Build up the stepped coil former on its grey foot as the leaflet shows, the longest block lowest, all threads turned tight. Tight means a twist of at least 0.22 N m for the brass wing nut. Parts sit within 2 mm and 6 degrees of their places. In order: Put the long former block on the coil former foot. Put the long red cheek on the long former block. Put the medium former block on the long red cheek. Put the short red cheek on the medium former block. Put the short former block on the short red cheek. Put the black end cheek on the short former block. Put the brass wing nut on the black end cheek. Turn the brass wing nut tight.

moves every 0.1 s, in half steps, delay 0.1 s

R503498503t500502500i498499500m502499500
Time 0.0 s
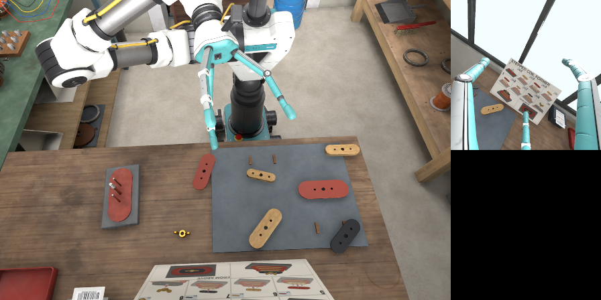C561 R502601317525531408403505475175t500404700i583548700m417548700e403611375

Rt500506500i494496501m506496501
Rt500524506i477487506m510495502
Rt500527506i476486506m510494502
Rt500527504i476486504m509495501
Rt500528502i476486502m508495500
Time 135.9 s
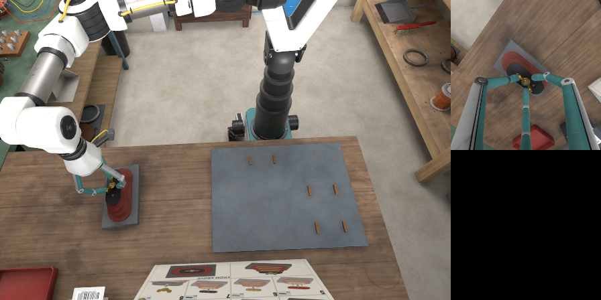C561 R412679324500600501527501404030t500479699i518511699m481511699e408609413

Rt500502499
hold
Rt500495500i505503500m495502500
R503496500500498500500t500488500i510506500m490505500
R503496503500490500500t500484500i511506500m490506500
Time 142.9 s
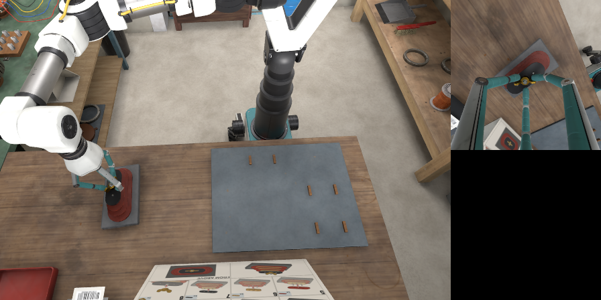C561 R412679324500600500592500539030t500478700i518511699m481511700e407609414

R504496501500634500500
R503496500500634500500i497501499
R503496500500634500500
R503496500500634500500
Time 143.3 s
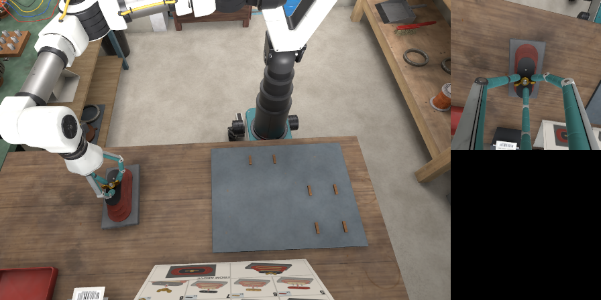C561 R413679324500600500592500461030t500478700i517511699m481511700e407609414

R503496500500634500500
R501496501500626500500i498501500
R501496501500590500500
hold
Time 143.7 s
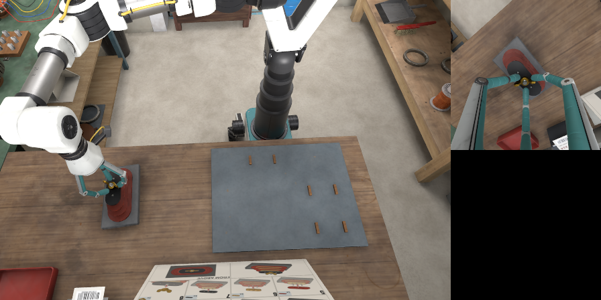C561 R413679324500600500539500408030t500478700i518510699m481511700e408609413

hold
Ri498502500
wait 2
R501498501500498500500t500495500i503504500m496502500
R501498501500496500500t500490500i510508500m491505500
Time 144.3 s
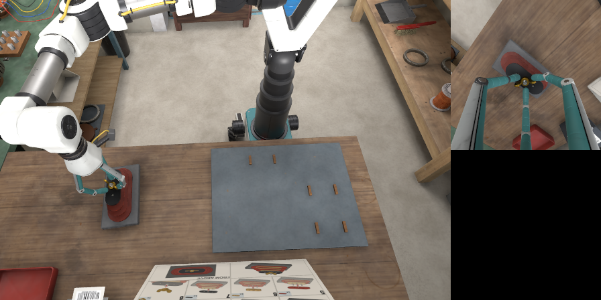C561 R413679324500600500528500404030t500478700i518511700m481511700e408609413

R501496501500486500500t500488500i514510499m489506500
R503496503500472500500i512508499
R503496503500448500500i504501500e500496497
R503498503500426500500i499497501
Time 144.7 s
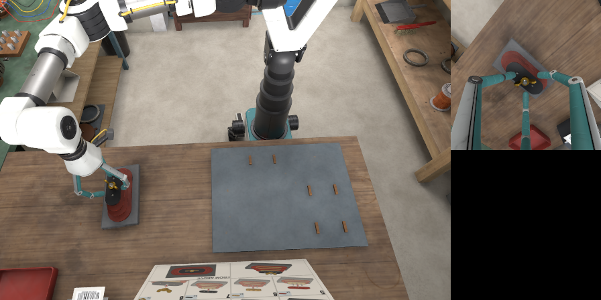C561 R412679324501600500535500406058t500466700i531520699m471517700e408609413

R503496503500402500500
R503496503500384500500
R503496503500374500500
R503496503500370500500
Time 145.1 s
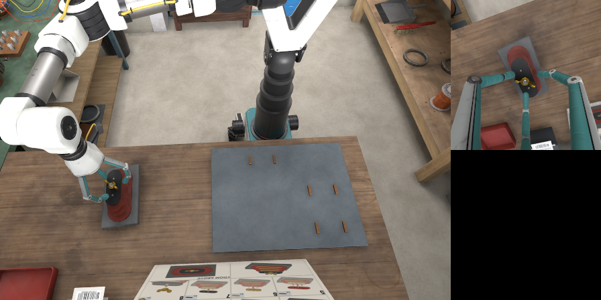C561 R413679324500600501577500436057t500465700i531518700m470517700e408609413

R503498503500368500500
R501498504500368500500
R501498504500368500500
R500496503497368500500
